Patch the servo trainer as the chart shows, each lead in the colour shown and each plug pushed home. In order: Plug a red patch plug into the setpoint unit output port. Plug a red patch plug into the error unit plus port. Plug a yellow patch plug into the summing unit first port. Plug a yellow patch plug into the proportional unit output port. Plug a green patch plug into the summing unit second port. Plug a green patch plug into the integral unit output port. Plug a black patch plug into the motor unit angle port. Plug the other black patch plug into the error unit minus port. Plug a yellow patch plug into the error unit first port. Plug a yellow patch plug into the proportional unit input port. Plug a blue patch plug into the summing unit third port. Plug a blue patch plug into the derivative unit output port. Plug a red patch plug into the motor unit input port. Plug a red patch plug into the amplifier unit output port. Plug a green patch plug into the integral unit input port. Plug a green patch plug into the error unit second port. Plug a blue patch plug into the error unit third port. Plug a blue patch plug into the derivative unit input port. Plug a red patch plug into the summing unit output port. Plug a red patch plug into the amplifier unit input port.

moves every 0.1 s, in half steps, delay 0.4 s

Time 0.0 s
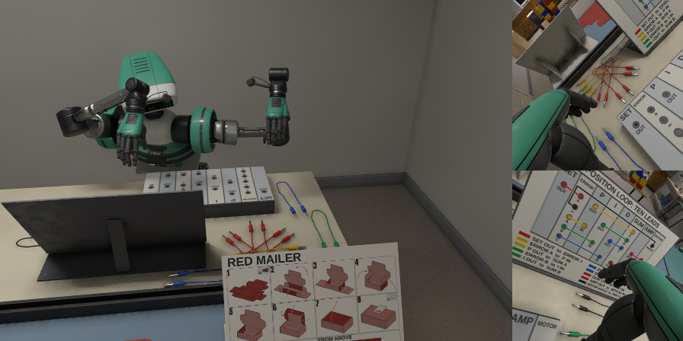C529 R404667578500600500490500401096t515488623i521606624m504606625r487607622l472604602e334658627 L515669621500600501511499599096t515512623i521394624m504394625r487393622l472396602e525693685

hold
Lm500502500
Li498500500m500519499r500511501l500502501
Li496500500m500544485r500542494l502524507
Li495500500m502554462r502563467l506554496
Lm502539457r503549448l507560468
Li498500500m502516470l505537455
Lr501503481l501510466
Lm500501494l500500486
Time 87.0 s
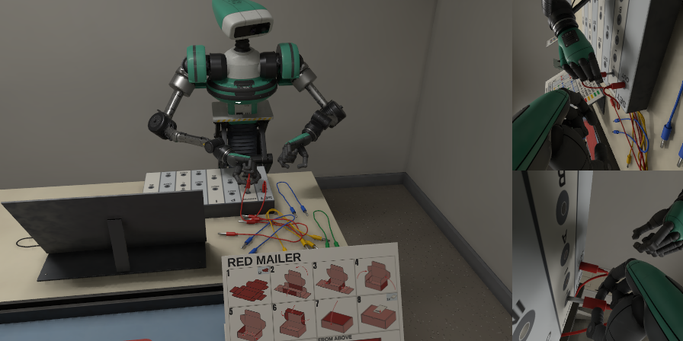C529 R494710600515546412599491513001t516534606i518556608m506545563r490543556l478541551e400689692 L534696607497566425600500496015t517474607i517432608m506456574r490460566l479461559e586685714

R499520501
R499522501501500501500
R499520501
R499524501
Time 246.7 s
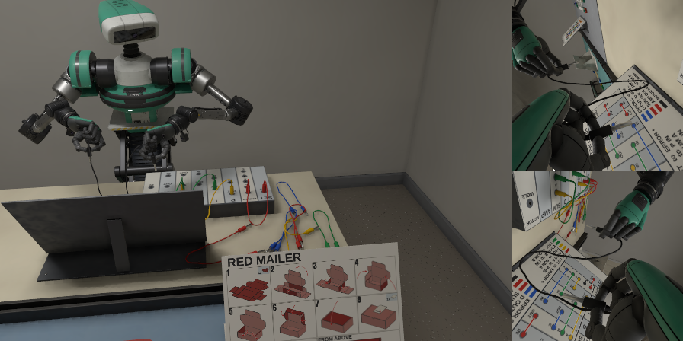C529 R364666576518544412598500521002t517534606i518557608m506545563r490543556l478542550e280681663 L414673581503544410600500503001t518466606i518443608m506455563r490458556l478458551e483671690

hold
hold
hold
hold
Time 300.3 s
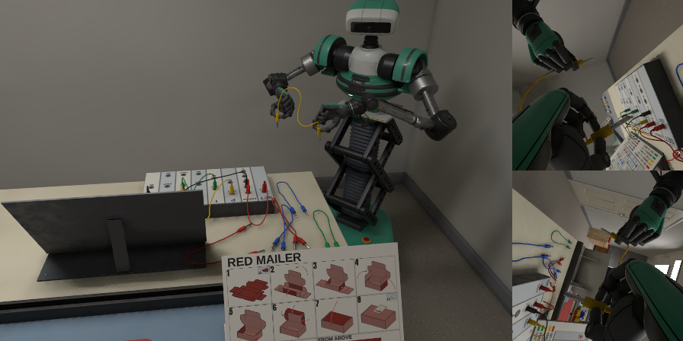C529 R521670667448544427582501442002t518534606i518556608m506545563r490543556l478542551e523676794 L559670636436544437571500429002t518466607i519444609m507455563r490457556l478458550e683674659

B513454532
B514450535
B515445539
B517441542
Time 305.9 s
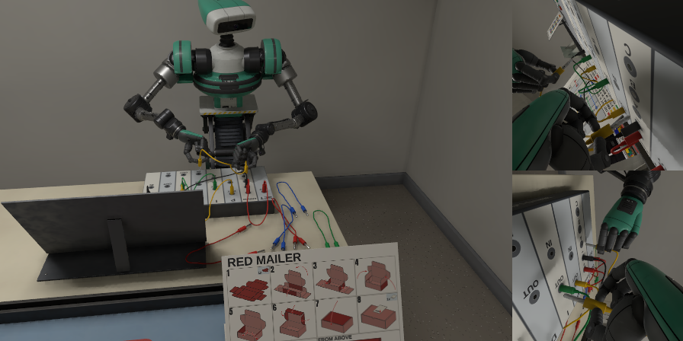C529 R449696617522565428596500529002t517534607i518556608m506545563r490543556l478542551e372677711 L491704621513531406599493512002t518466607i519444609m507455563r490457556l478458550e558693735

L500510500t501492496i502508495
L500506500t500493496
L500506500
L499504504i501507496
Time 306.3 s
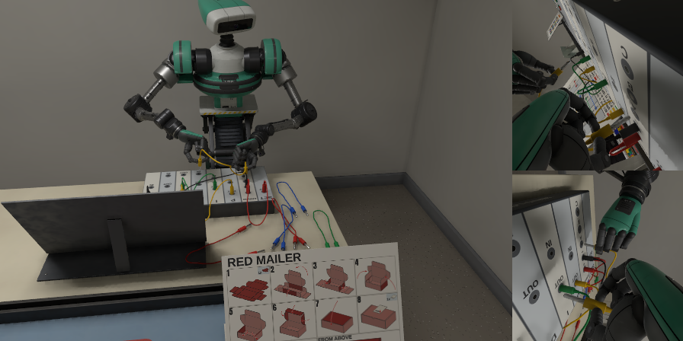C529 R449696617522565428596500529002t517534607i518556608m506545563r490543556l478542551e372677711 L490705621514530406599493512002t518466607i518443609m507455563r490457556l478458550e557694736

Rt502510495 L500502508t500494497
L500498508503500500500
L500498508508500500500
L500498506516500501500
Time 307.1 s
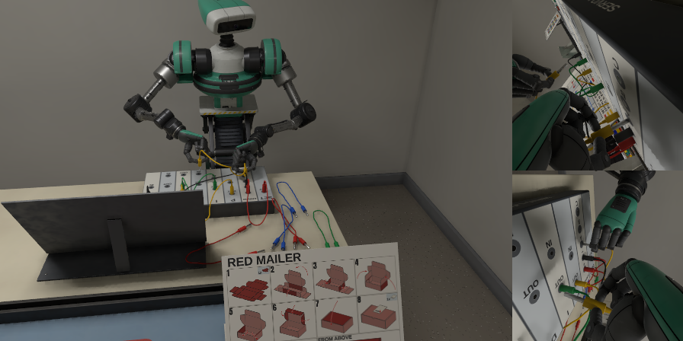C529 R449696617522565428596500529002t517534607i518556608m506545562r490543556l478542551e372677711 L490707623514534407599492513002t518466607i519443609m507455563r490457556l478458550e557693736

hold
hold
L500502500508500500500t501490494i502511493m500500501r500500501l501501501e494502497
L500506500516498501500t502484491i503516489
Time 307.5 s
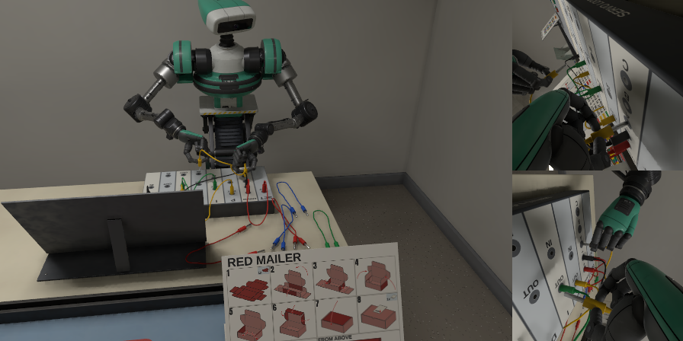C529 R449696617522565428596500529002t517534607i518556608m506545562r490543556l478542551e372677711 L490708623514541410599493512002t518467607i519443609m507455563r490457556l478458550e557692734

L500508500t502482489i503518487l500500501
L501510501t502481489i503519487
L501514501m500500499r499499499
L501518501l500500499
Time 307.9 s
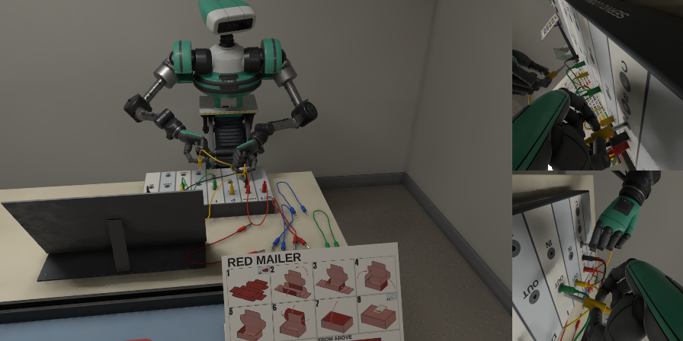C529 R449696617522565428596500529002t517534607i518556608m506545562r490543556l478542551e372677711 L490709623514543411599493512002t518467607i519443609m507455563r490457556l478458551e557692734

L501518501
L501520501
L501524501
L501526501
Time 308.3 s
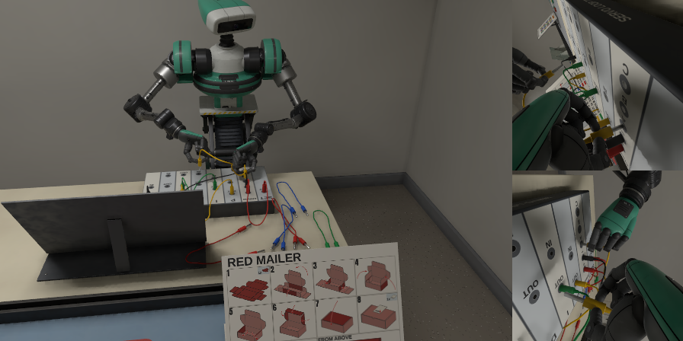C529 R449696617522565427596500529002t517534607i518556608m506545562r490543556l478542551e372677711 L490711623514547413599493512002t518466607i518443609m507455563r490457556l478458551e556692733

L501528501
L500526500
L500524500
L501522501
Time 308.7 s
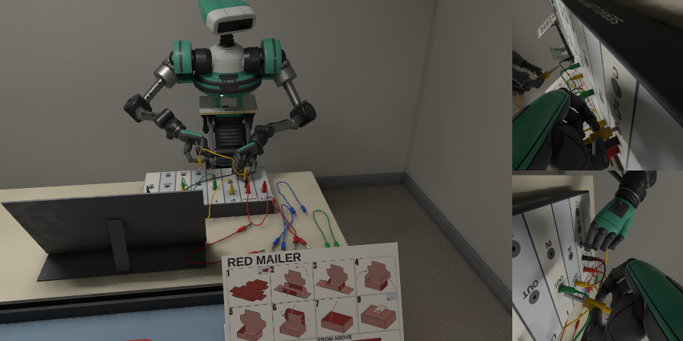C529 R449696617522565427596500529002t517534607i518556608m506545562r490543556l478542551e372677711 L490712623514546413599493512002t516466607i518443609m507455563r489457556l478458551e556693734

L501524501
R500502497
L501524501
L501522501
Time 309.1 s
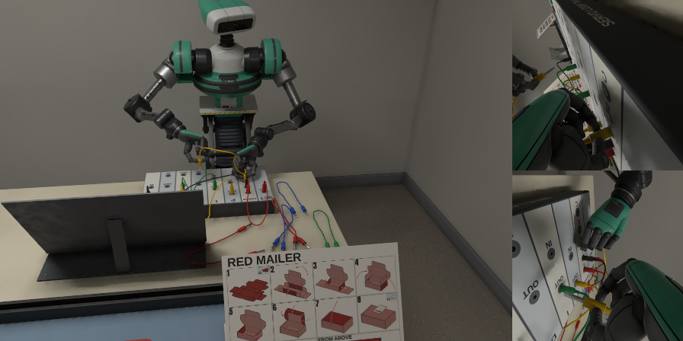C529 R449696617522565427596500529002t517534607i518556608m506545562r490543556l478542551e372677711 L490715623514547413599493512002t516466607i518443609m507455563r489457556l478458551e555693734

L501514501
L500506500
L500504500
hold
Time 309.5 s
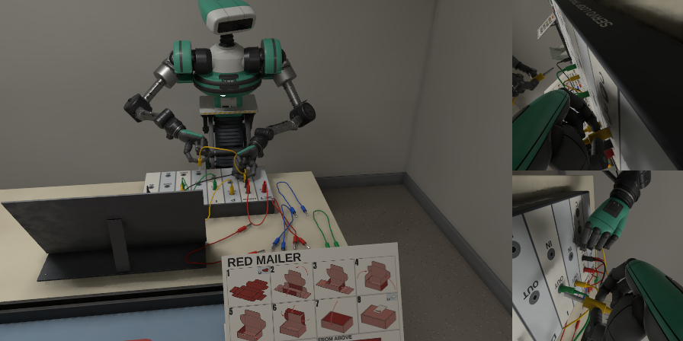C529 R449696617522565427596500529002t517534607i518556608m506545562r490543556l478542551e372677711 L490715623514546412599493512002t515466607i518443609m507455563r489457556l478458551e555693734

hold
Lt503485492i503515491
Lt501495498i501505498
Lt500501500i500499500
Lt500502500
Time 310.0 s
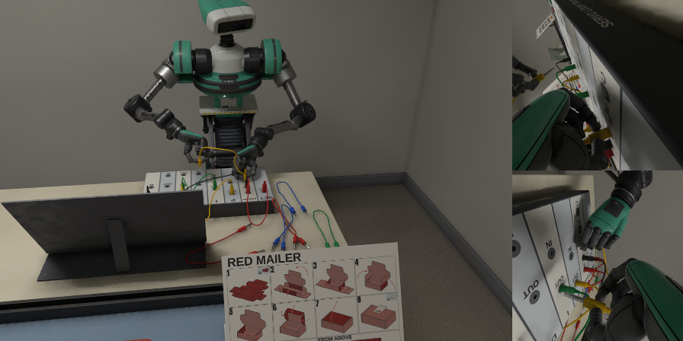C529 R449696617522565427596500529002t517534607i518556608m506545562r490543556l478542551e372677711 L490715623514547413599493512002t515466607i518443609m507455563r489457556l478458551e556693734

Lt500503500i499498500
Lt500503501i499497500
Lt500505500i499493499m500501502r500501501l500501501
Lt501506500i499491499m500501505r500501502
Lt501503499m500502507r500502506l500501504
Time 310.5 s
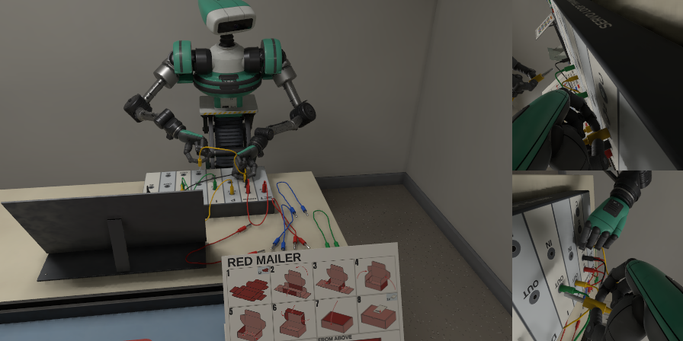C529 R449696617522565427596500529002t517534607i518556608m506545562r490543556l478542551e372677711 L490716623515547413599492512004t515468607i518442609m507455563r489457556l478458551e556693734

Lt502501499m500501507r500501504l501501503
Li500499499m500500506r500501507l501501506
hold
L500500503r500501503l501500504
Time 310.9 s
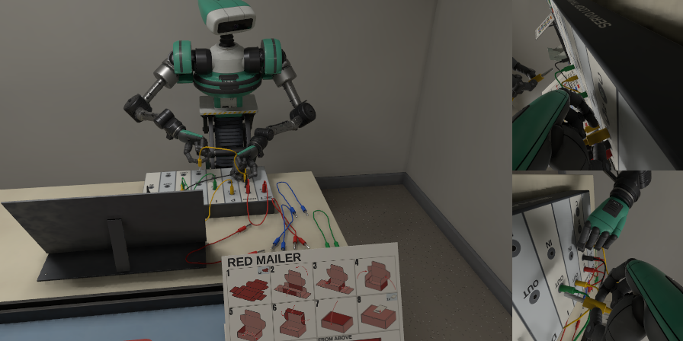C529 R449696617522565427596500529002t517534607i518556608m506545562r490543556l478542551e372677711 L490716623515547413599492512014t516474607i517434608m507456566r490458557l477459552e555693734

L500496508r500500502
L500492517
L498486528
R501498501 L497480535
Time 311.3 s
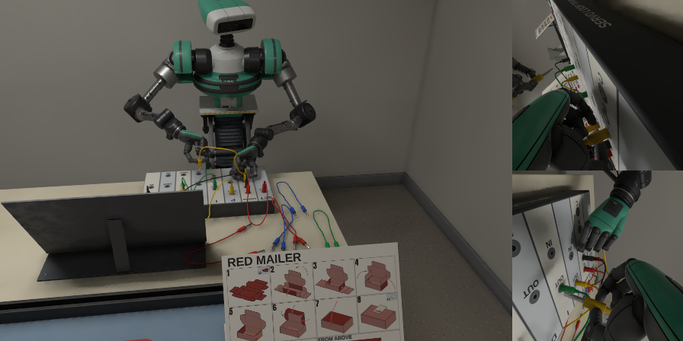C529 R449696617522565428596500529002t517534607i518556608m506545562r490543556l478542551e372677711 L490716623514547413599492512015t517474606i517432607m507457573r490459565l478461558e555693734

R513496501499500499500 L499464530504502501500
R527492503494502497500 L506450520509506503500
R544488506490504496500 L524436504511510505500
R557488507486506495500 L542432493516512507500
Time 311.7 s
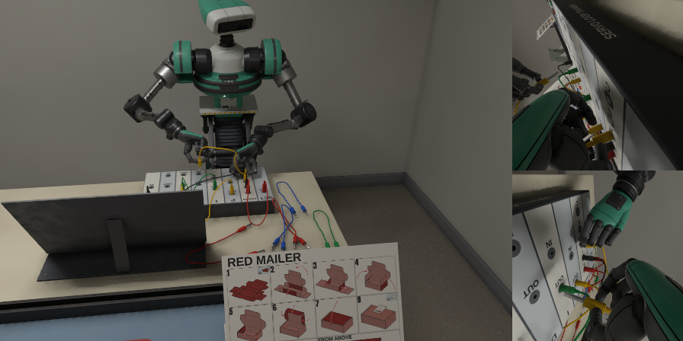C529 R449696617522565428596500529002t517534607i518556608m506545562r490543556l478542551e372677711 L490714627514547413599493512015t517474606i517432607m507456574r490459566l479461559e557694736

R565490507483508492500 L560442486517512505500
R567496508481508491500 L574458482516512507500
R564506508479510491500 L586476479516512507500
R560520510476512488500 L586488479513510507500
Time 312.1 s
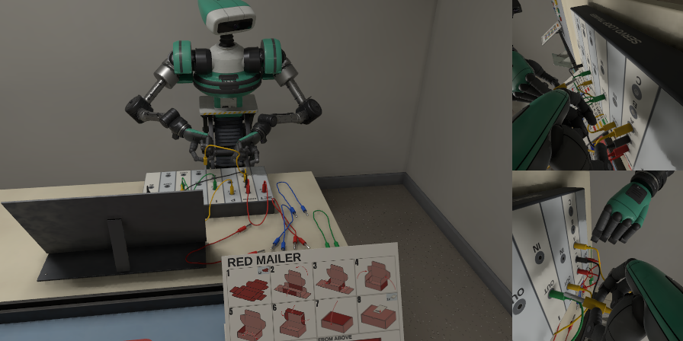C529 R457694617522560423596499526002t518534607i519556608m506545562r490543556l478542551e374679710 L494701630508554416600495506015t517474606i517432607m507456574r490459566l479461559e565686734

R551536507474512487500 L572496482510508504500
R538548506473512488500 L551500487
R521546504477510492500 L525500494503502500500
R509536503484508493500 L507500498
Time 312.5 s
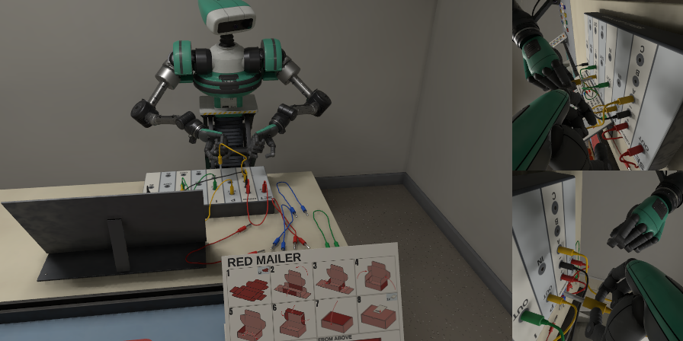C529 R469694618520548415598496521002t518534607i519556608m506545562r490543556l478542551e379683711 L508696627499563422600498498015t517474606i517432607m507456574r490459566l479460559e572679733

R501520501
hold
L500500500
hold
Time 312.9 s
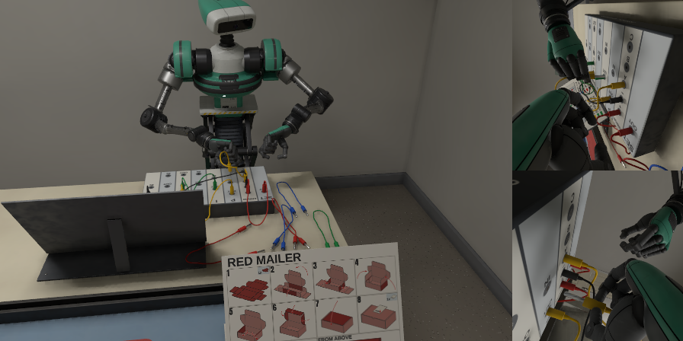C529 R476703619516532407599492514002t518534607i519556608m506545562r490543556l478542551e386694718 L517696625496565424600500495015t517474606i517432607m507456574r490459566l479461559e574676734

hold
hold
hold
R499498499 L499500501
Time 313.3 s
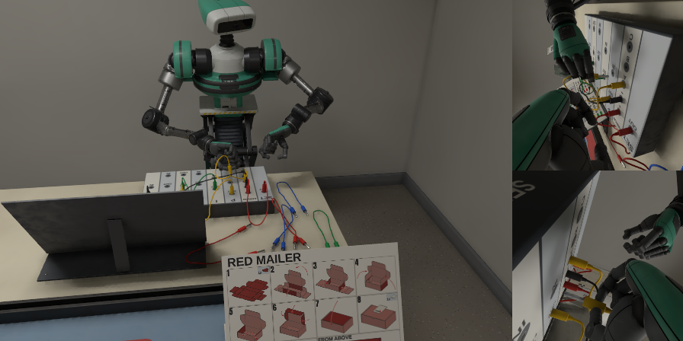C529 R476704619516530406599491514002t518534607i519556608m506545562r490543556l478542551e387696720 L517696625496565424600500495015t517474606i517432607m507456574r490459566l479461559e574676734

hold
hold
L500500500
hold
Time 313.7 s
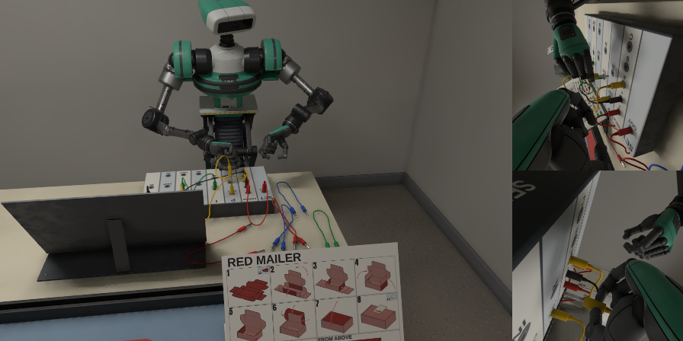C529 R476704619516530406599491514002t518534607i519556608m506545562r490543556l478542551e387696720 L517696625496565424600500495015t517474606i517432607m507456574r490459566l479461559e574676734

R500500503500500503500
R500504503503500508500
R502504504505500513500
R502504504506500514500
R502504504506500511500
R500502503
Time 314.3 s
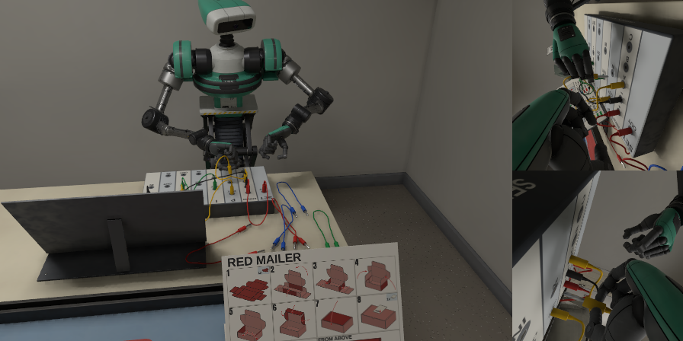C529 R476704619515530406599492514002t518534607i519556608m506545562r490543556l478542551e387696720 L517697625496565424600500495015t517474606i517432607m507456574r490459566l479461559e574676734

hold
hold
hold
hold
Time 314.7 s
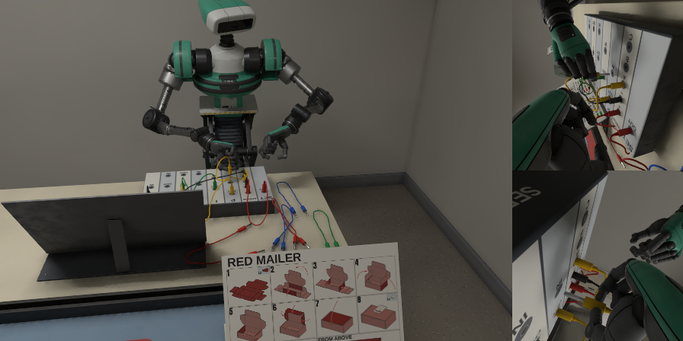C529 R476706620512535407599500513002t518534607i519556608m506545562r490543556l478542551e388695719 L517697625496565424600500495015t517474606i517432607m507456574r490459566l479461559e574676734

hold
R500502500501500501500
R500504500503500503500
R500506500
R500508500
R500510500
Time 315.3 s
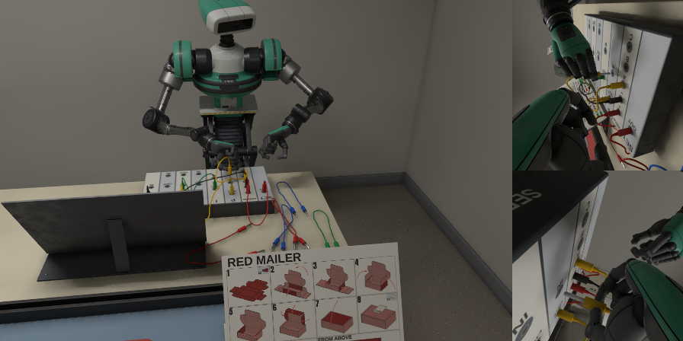C529 R476706620512535407599500513002t518534607i519556608m506545562r490543556l478542551e388695719 L517697625496565424600500495015t517474606i517432607m507456574r490459566l479461559e574676734

R500512500
R500508500
hold
hold
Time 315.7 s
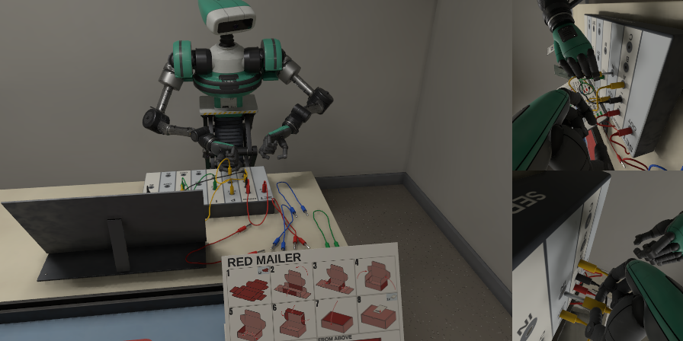C529 R476707620512537408599501513002t518534607i519556608m506545562r490543556l478542551e388695719 L517697625496565424600500495015t517474606i517432607m507456574r490459566l479461559e574676734

R500502500513500501500t500513493i503486490
R500506500523500502500t501516491i504483488
R500508500520500502500i504483487
R500512500t501517490
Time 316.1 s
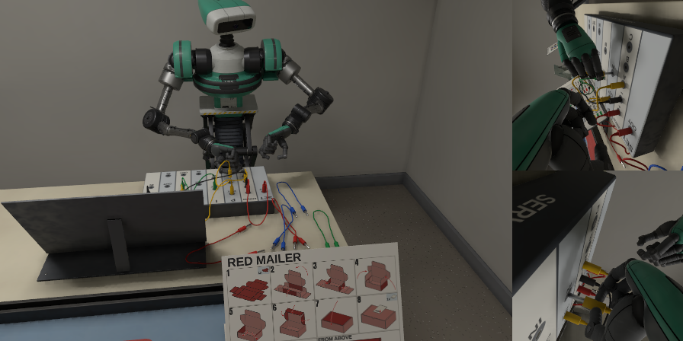C529 R476709620512537408599501513002t518534607i519556608m506545562r490543556l478542551e388695719 L517697625496565424600500495015t517474606i517432607m507456574r490459566l479461559e574676734

R499514501
R499516501
R499518501
R499520501
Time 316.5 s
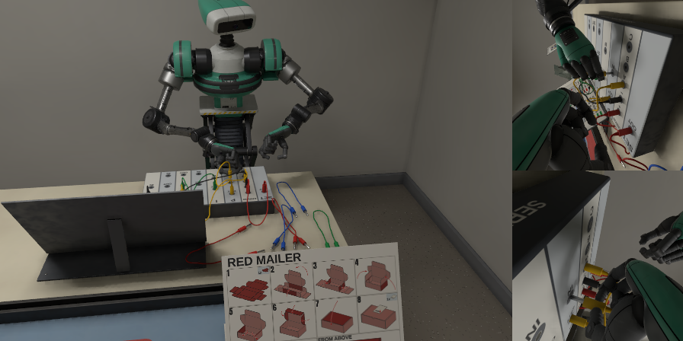C529 R476710620511546412599501513002t517534607i518556608m506545562r490543556l478542551e389694716 L517697625496565424600500495015t517474606i517432607m507456574r490459566l479461559e574676734

R499522501
R499526501
R499528501
R499528501
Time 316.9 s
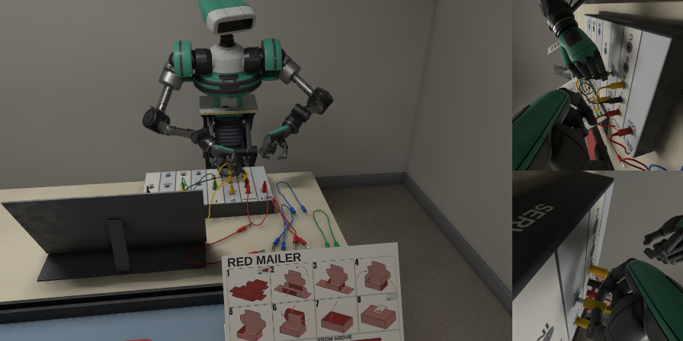C529 R476713620511547412599501513002t516534606i518556608m506545562r490543556l478542551e389694716 L517696625496565424600500495015t517474606i517432607m507456574r490459566l479461559e574676734

R499524501
R499522501
R499520501t505516491i504482487
R499522501
